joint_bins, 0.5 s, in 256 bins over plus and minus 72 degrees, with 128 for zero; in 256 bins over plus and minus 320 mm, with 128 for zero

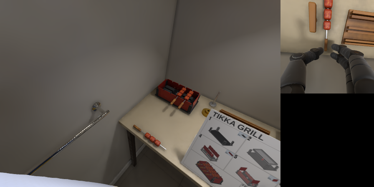R joints 113 53 -128 95 -67 11 48, 799 -470 73, 5 3 -100, 13 99 3, 22, tips 0 -23 176, 15 21 178, -15 21 178. Torso joints 701. Base. Camera 128 33 661, 63 37 -69, 50 -87 -1

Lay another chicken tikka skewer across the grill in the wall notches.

125 129 129 128 129 126 126 36 128 128 128 128 128 128 128 128 128 128 128 128 128
